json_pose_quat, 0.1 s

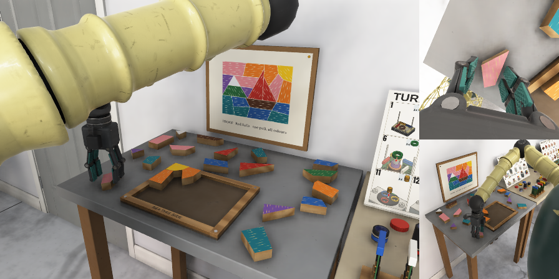R 542 39 37, 0 0 -100, 33 -94 0, 56. Base. Camera 0 -597 455, 81 45 -38, 48 -87 -1
{"arm": {"position": [0.542, 0.039, 0.037], "rotation": [0.000, 0.986, 0.167, -0.002], "gripper": 0.056}, "base": [0.000, 0.000, 0.000]}

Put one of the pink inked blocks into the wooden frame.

{"arm": {"rotation": [0.000, 0.986, 0.168, -0.002], "gripper": 0.034}}
